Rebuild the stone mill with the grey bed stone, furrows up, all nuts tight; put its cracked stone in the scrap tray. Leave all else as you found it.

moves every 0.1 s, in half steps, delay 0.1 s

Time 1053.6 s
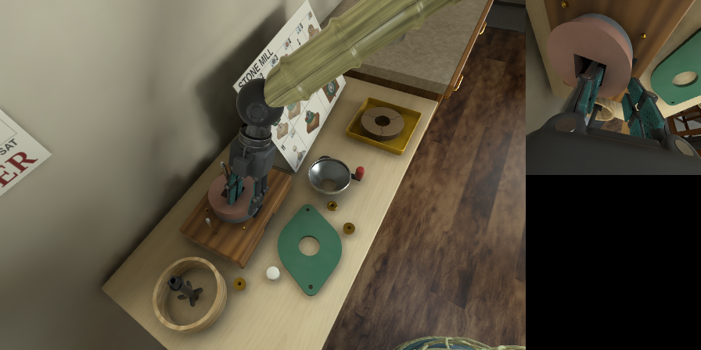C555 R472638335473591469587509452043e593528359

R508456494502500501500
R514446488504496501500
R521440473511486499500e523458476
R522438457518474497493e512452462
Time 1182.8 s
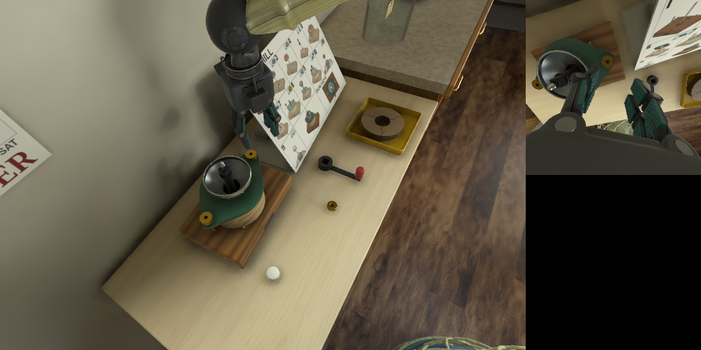C555 R486614362500600500587500549054e601520356

R571564534501474498500
R570566531501474498500e553524544
R569568529500474500500e554530547
R569572527500476500500e552530542
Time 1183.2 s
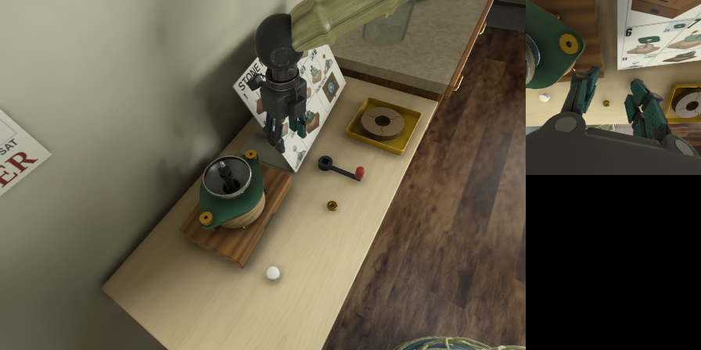C555 R502629369500600500575500566054e613525366

R568572524500476500500e547530536
R567572520501476498500e545530536
R564572517501476498500
R561572513500476500500
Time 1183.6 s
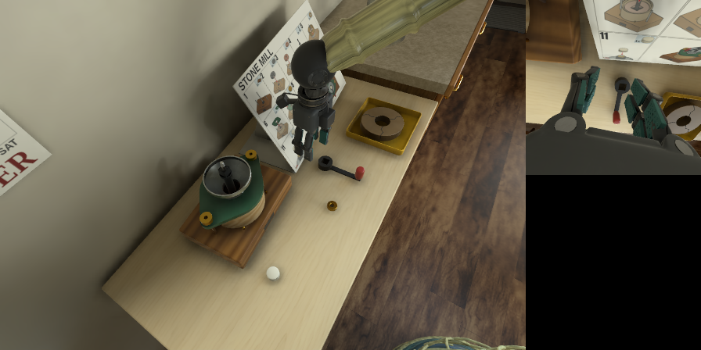C555 R517645374500600501562499578054e623532374

R544558508498482499500
R527542502500490500500e512522514
R509522499
hold
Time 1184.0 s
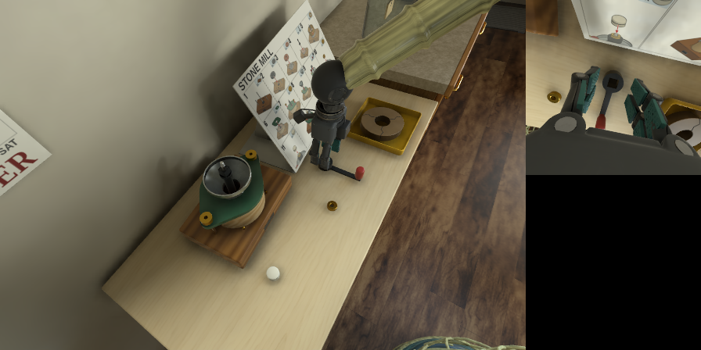C555 R523655376500600500554500584054e627536378

hold
hold
R501512498
R501524498498498499500
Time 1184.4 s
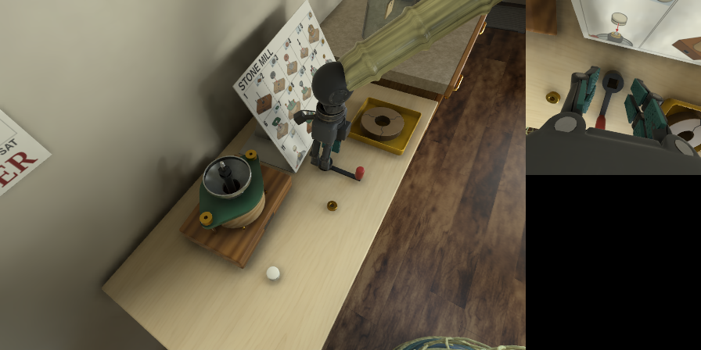C555 R523656375500600501555500584054e627536378

R501530498
R500528500
R501522498
R501516498
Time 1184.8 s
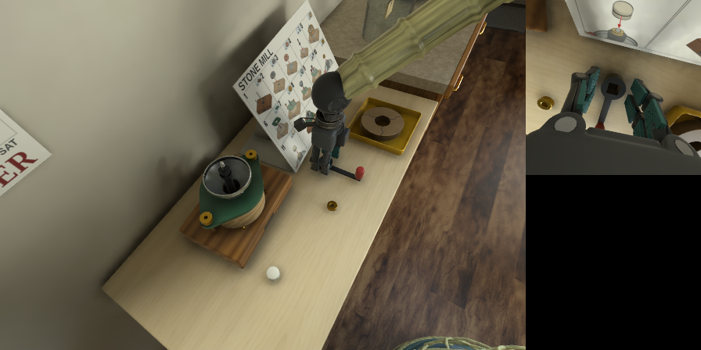C555 R524662375500600500554500584054e624538379

R500508500
hold
hold
R501500498500500500475
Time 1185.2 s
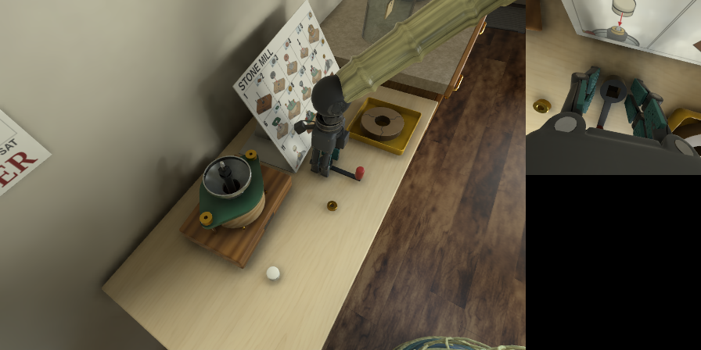C555 R524663375500600500554500584054e624539379

Re501504503
hold
hold
hold
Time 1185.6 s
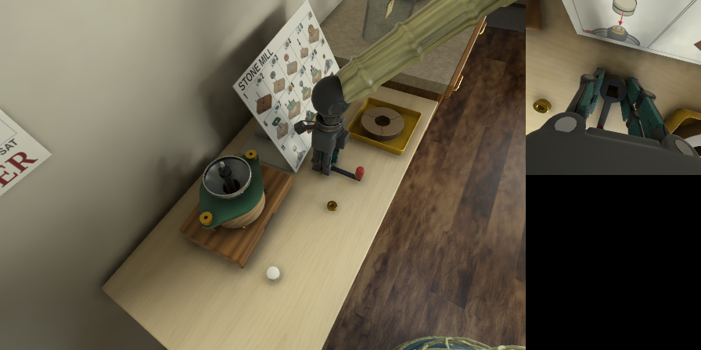C555 R524663375500600500554500584038e624539379

hold
R498490499
R498472499
R492452493e509482492
R478434482e498476487
R462424475501500498500e486472479
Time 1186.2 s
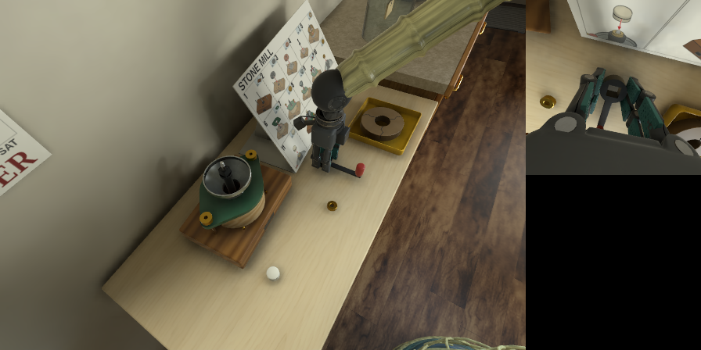C555 R522656375500600500554500584038e625535377

R449418469e475470473
R444416465e469470471
R443416467500498500500e467470471
R443418467e467472471
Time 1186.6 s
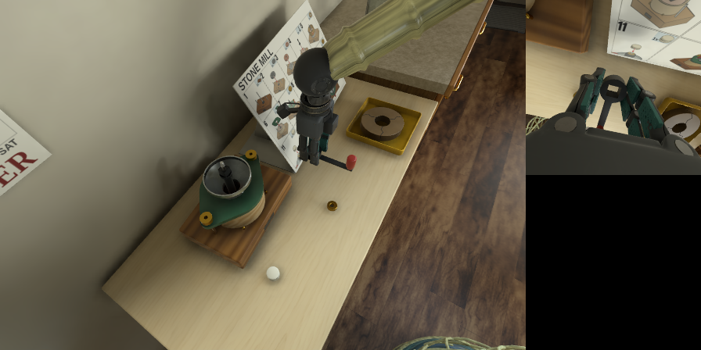C555 R511638368500600500554500584038e619529371

R442418466e464474469
R439418468e460476468
R437420467500498500500e456478467
R433424466e452482466
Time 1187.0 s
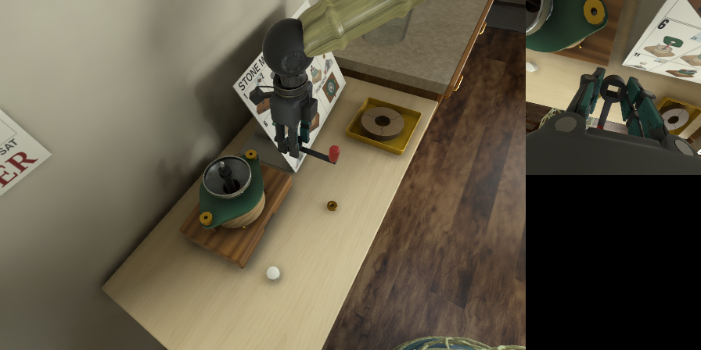C555 R498620361500600500553500585038e611523364

R431428465e447484462
R426438461500498500500e440490459
R419448457e431496459
R416468456e425504459
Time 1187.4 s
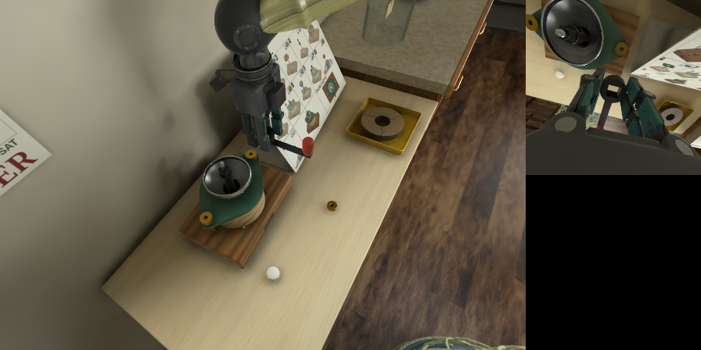C555 R483605352501600500551500586038e597521355

R414488453502498501500e423512460
R428512458
R451526469
R476536484499500502500
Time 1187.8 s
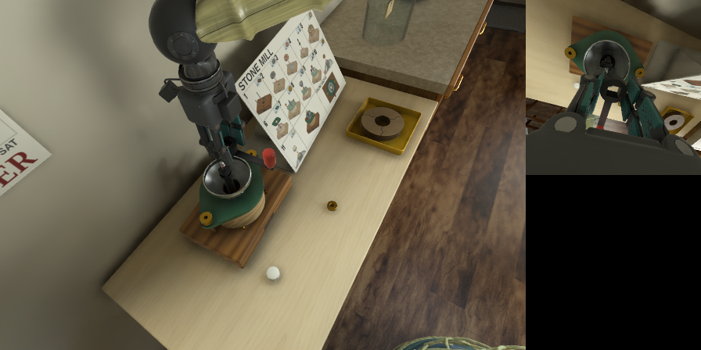C555 R466605343501600500551499586038e582524347

R494540494
R500534500
R500516500
hold
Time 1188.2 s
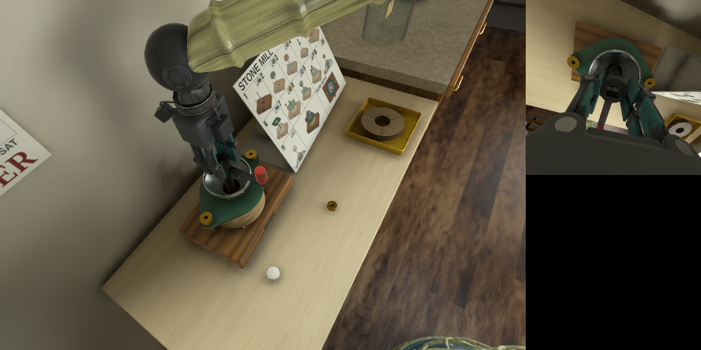C555 R464612342500600500551500586038e580526347

hold
hold
hold
hold
hold
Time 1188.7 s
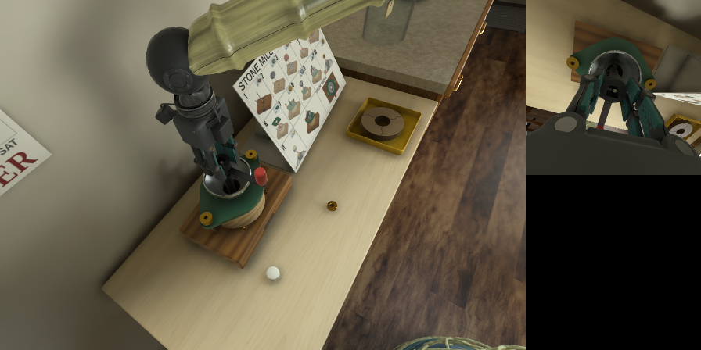C555 R464612342500600500551500586038e580526347

R500500500
R500506500498502499500
R500508500
R500506500500500500500
R501498498500500500500
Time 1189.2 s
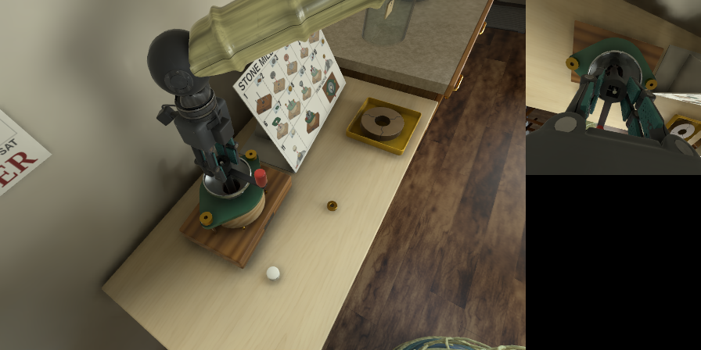C555 R464613342500600500551500586038e580527348

hold
R500498500
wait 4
R500502500
R501504498
R501506498
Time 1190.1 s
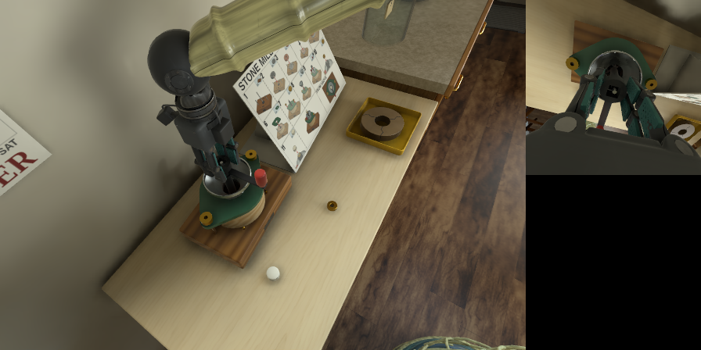C555 R464613342500600499552500586038e580527348

R500508500
hold
R500506500
R501506498
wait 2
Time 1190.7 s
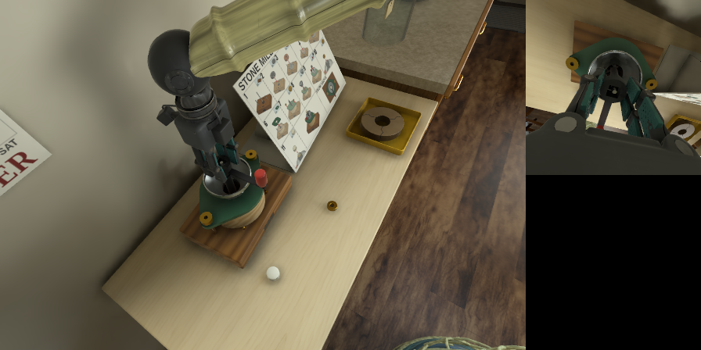C555 R464613342500600500552500586038e580527348

R501506498
R499506497
R496506499
hold
R499506502
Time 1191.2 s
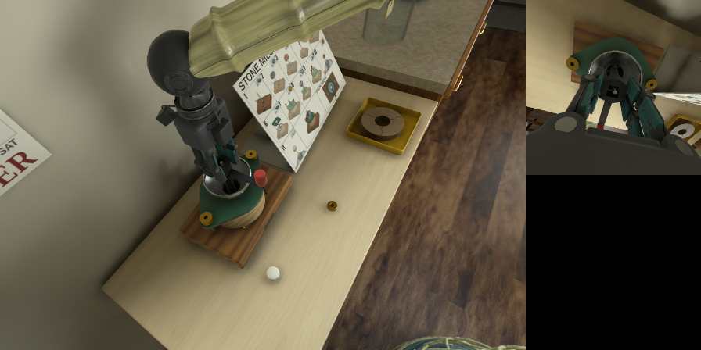C555 R463613342500600500552500586038e580527347

hold
R501506503
hold
R504508501
hold
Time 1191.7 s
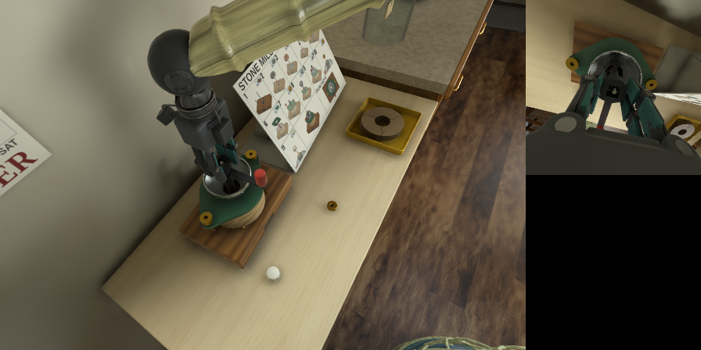C555 R464613342500600500552500586038e580527348

R504506499
hold
R503506497
R499504497
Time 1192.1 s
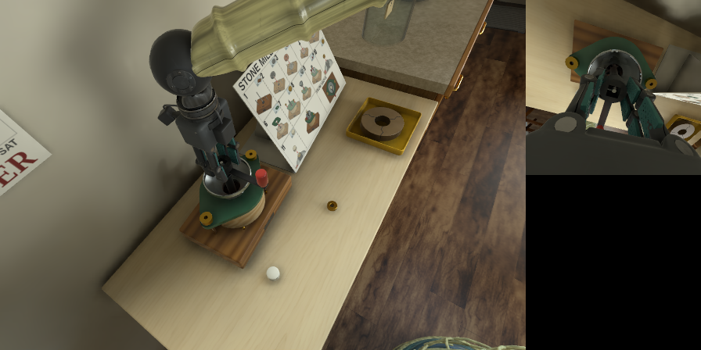C555 R464614342500600500551500586038e581526348

R498504499
hold
R500506500
hold
R498508499501500498500
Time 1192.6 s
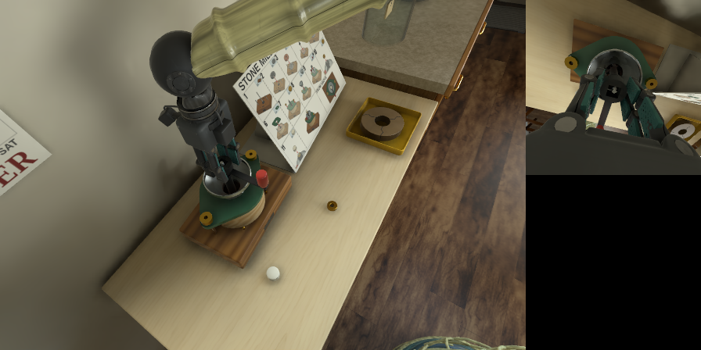C555 R464614342500600500552500586038e580526348

R500506500
hold
R501506498
hold
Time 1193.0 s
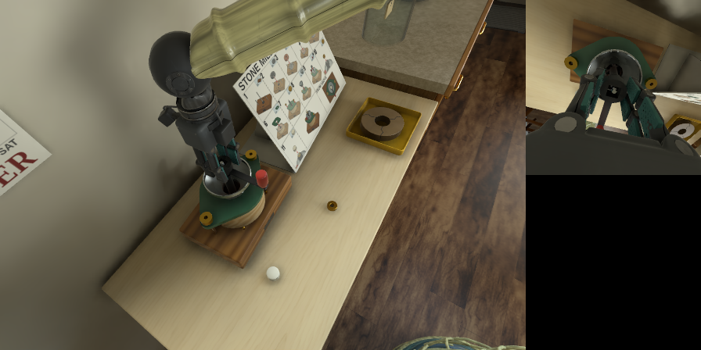C555 R464614342500600500552500586038e580526347

hold
R499506502
hold
R502506501
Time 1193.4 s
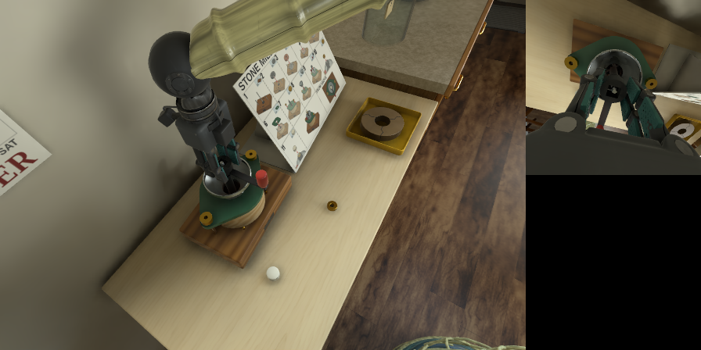C555 R464614342501600500551500586038e580527347

R504506501
hold
R503506499
hold
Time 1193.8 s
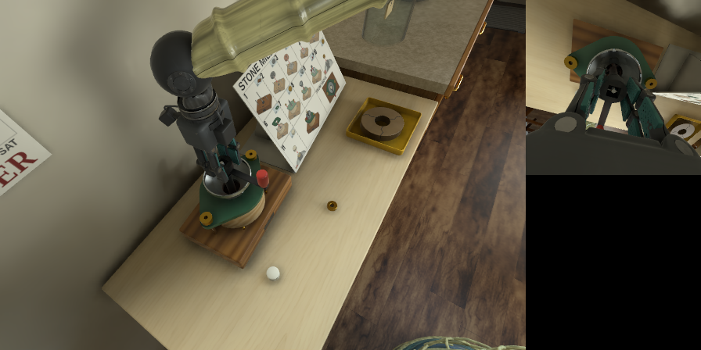C555 R464614342500600500551500586038e581526348

R503506497
hold
R501506496
R499504496
R500506494
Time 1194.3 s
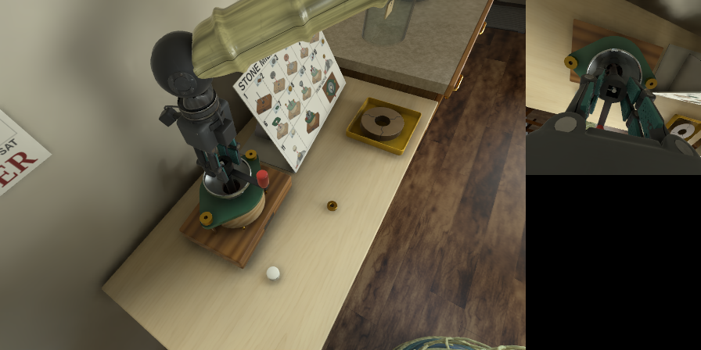C555 R464614342500600500552500586038e580526347

R497506495
R497506497
hold
R497506497
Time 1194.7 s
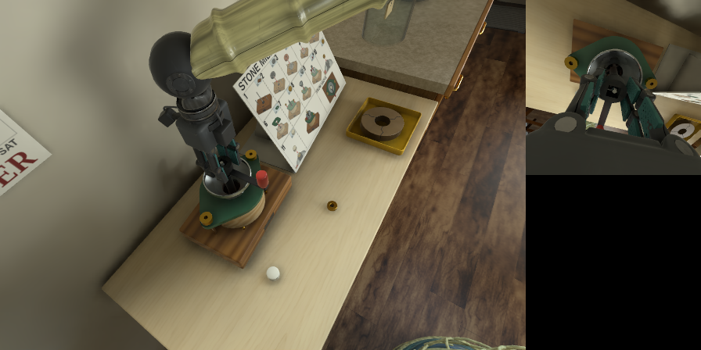C555 R464614342501600500552500586038e580526347

R496506499
R496506501
R497506501
R501506503
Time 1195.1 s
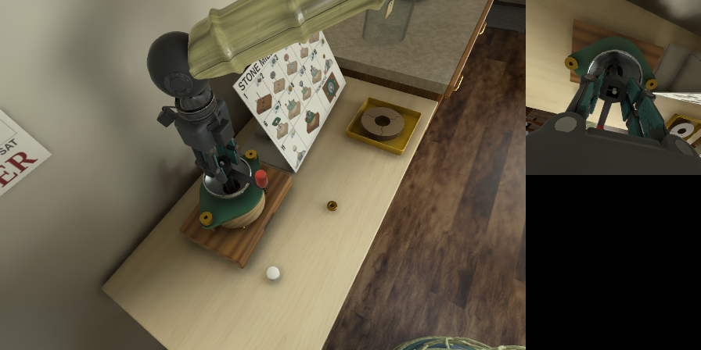C555 R464614342501600500552499586038e579527347

R501506503
R503506503
R503506503
R505506504
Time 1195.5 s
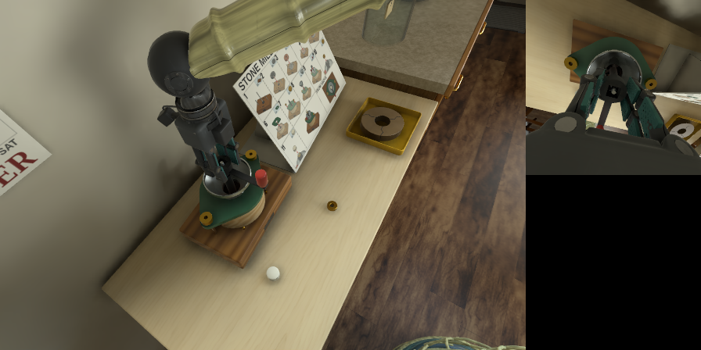C555 R464614342501600500552500586038e580527347

R500500500
R501500498
R499502497
R500504500
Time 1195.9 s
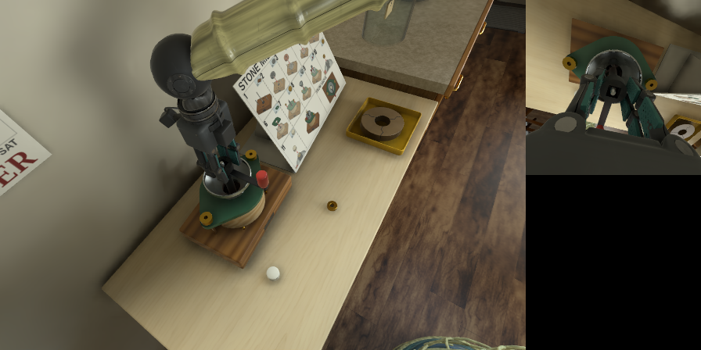C555 R464615342501600500552500586038e580527347

R500504500499500502500
R500504500
R501504498
R501506498
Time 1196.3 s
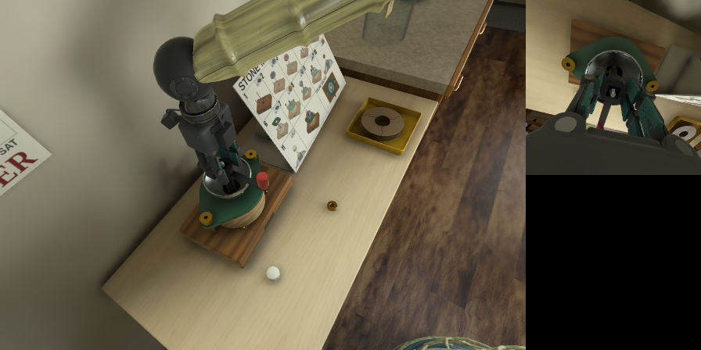C555 R464617342500600500552501586038e580527348

R501506498
R500506500
R500506500
R500506500
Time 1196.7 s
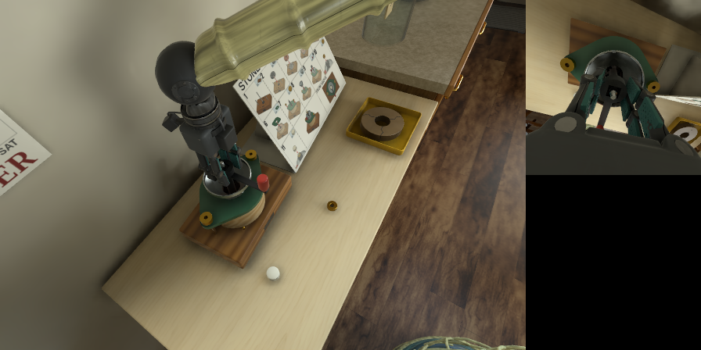C555 R464618342500600500552500586038e580527348

R501508498
hold
R500510500
R500508500499500497500
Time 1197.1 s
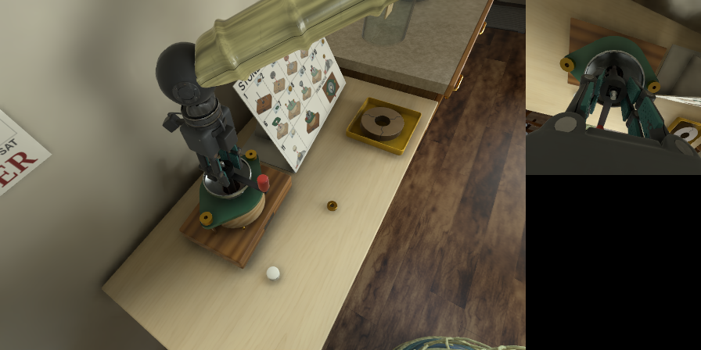C555 R464618342500600500552500586038e580527348

hold
hold
R501506498
R500498500
hold
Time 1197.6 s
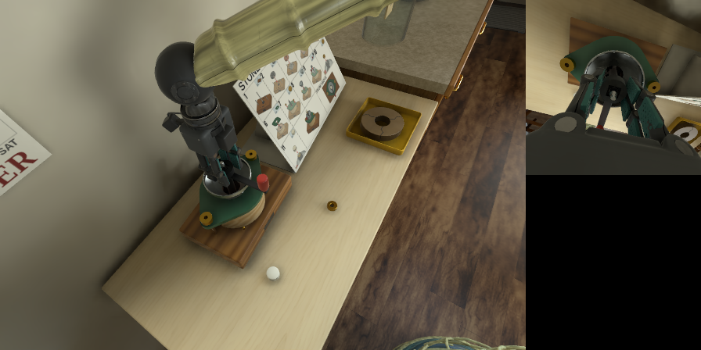C555 R464618342500600499552500586038e579528348

hold
hold
hold
R501502498
R501504498500500500516
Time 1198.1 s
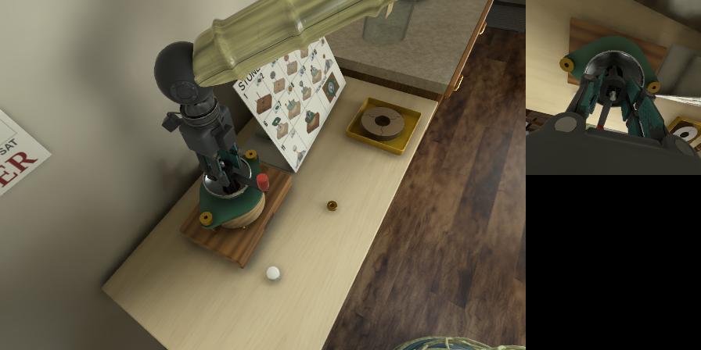C555 R464618342501600499552500586038e579528348

R500504500
R500504500500500500500
hold
R501496498
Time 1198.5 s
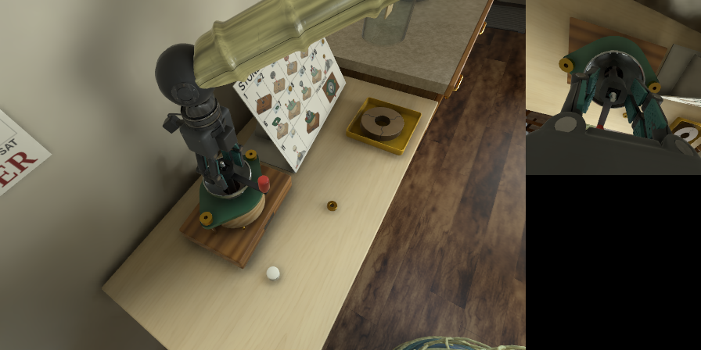C555 R464619342501600499552500586054e579528348

R500480500
R500464500
R504448499500498500500
R513440498500492500500e523480501
